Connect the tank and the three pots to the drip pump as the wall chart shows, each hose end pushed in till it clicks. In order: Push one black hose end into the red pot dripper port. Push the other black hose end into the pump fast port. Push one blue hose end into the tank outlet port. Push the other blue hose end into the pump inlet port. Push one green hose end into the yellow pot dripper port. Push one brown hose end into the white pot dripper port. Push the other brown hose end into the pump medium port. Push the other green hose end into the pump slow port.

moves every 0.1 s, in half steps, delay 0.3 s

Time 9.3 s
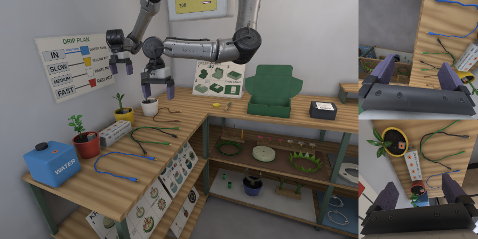C525 R420555516500600500591500458094e422523596 L478564431500600500409500542094e559522442

hold
B500500502
B500500508
B500500517
B500499526
B500499534
B500499542
B500499550
B500498557
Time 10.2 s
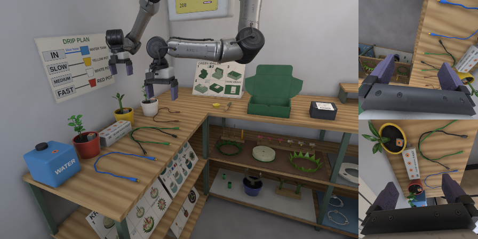C525 R421555511500600500593500462094e419523592 L483564429500600500407500538094e563522443

B500498563
B499498569
B499498574
B499497579
B499497582
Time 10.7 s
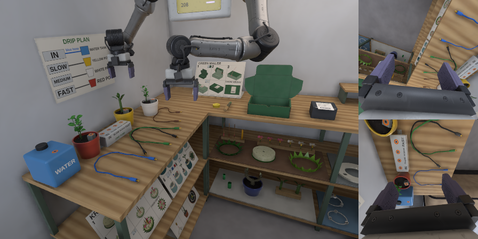C525 R427555492500600500598500480094e411523571 L503564423500600500402500520094e579522451

B499497585
B499498586
B499498587
B499498587
B498498587
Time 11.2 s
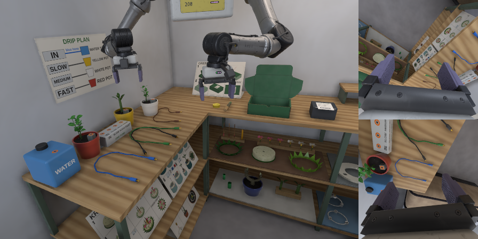C525 R443555466500600500600500508094e405523537 L535564421500600500400500492094e601522469

B498498585
B498498582
B498498578
B498498573
B498499568
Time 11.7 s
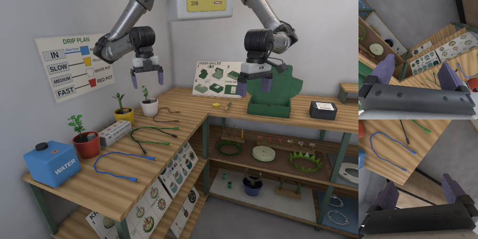C525 R469555444500600500592500539094e411523500 L571564429500600500408500461094e618522496

B499499563
B499499557
B499499549
B499500541
B499500533
